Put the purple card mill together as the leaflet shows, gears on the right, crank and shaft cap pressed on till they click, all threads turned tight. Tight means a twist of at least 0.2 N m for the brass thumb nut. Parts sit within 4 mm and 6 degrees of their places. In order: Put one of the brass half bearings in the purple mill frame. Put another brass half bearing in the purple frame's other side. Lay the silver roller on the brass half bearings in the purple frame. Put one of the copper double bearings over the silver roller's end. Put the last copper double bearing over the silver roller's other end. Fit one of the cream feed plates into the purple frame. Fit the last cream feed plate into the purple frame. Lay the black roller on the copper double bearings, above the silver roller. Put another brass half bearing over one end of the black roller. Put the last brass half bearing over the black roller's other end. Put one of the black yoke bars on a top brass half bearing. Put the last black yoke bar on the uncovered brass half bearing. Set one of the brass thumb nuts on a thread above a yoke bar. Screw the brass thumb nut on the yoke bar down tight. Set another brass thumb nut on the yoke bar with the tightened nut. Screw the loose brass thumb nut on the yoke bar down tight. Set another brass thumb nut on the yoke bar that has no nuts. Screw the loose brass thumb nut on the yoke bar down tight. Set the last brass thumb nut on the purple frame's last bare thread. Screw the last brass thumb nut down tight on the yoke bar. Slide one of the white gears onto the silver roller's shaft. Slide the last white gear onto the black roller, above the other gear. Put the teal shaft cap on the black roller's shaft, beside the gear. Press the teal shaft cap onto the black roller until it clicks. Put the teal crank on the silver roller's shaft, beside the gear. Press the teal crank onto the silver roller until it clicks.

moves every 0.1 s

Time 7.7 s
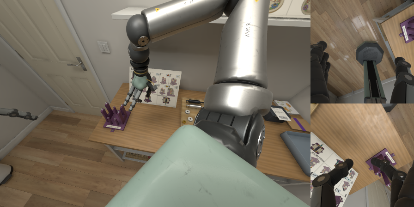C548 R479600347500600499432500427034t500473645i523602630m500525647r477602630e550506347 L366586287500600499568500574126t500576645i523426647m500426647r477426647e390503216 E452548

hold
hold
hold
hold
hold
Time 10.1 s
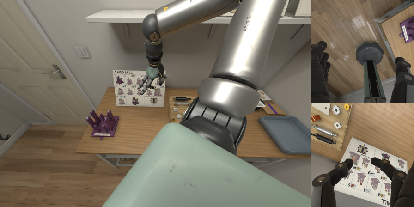C547 R503600375507599515409512461034t500473645i523602630m500525647r477602630e562499338 L361586273500600499560500580126t500576645i523426647m500426647r477426647e392503205 E446548

R547503516504516500500e523501486
R548505513503516501500e524503486
R548507509502516502500e525504486
R548510505501516502500
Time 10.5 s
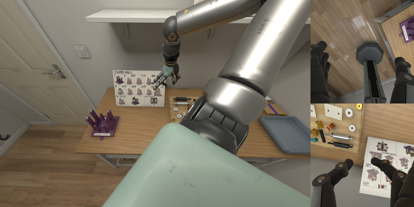C547 R524603382508598517402511485034t500473645i523602630m500525647r477602630e574500331 L361586273500600499560500580126t500576645i523426647m500426647r477426647e392503205 E446548

R547513501500516502500
R544516497500515502500e523512488
R542518494499515502500e523514488
R539520490498514502500e522515489
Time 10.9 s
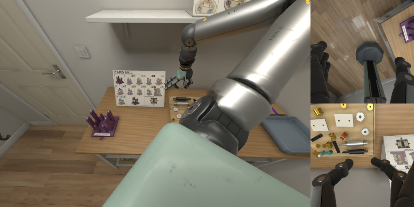C547 R543610381508599514401507508034t500473645i523602630m500525647r477602630e585505325 L361586273500600499560500580126t500576645i523426647m500426647r477426647e392503205 E446548

R536521488498513502500e521515489
R531522486498513503500e520516490
R527522484498512503500e518517491
R524523483497510502500e517516491
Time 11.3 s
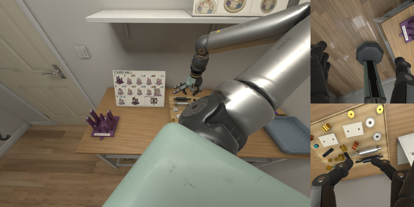C547 R557621376506599509404503527034t500473645i523602630m500525647r477602630e595512319 L361586273500600499560500580126t500576645i523426647m500426647r477426647e392503205 E446548

R519522482497509502500e514516493
R515521483497508503500e513516493
R513519484497507503500e511515494
R511517485497506502500e509513496
